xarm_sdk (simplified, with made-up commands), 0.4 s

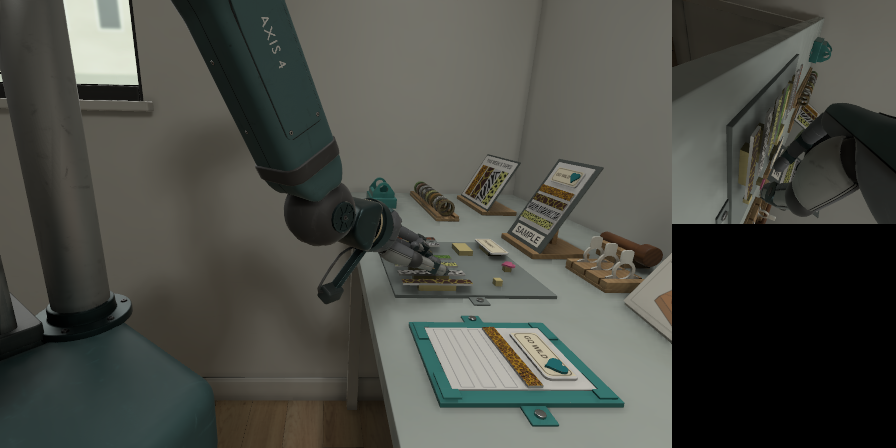R 166 553 897, 65 58 -49, -64 76 4, 7, tips 15 31 124, 16 63 126, 6 44 74. Base. Camera 361 48 1107, -58 77 -28, 80 61 2
arm.set_servo_cartesian([166.2, 552.9, 897.0, 175.0, 60.5, -144.2])
arm.set_gripper_position(61)
arm.move_thumb(14.8, 31.3, 124.4)
arm.move_index(15.7, 62.6, 125.8)
arm.move_middle(6.3, 43.7, 74.4)
base.move(0.0, 0.0, 0.0)

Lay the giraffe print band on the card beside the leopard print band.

arm.set_servo_cartesian([166.0, 553.0, 882.4, 174.8, 60.4, -144.4])
arm.set_gripper_position(53)
arm.move_thumb(14.8, 32.3, 124.4)
arm.move_index(16.1, 62.6, 125.9)
arm.move_middle(6.2, 43.7, 74.5)
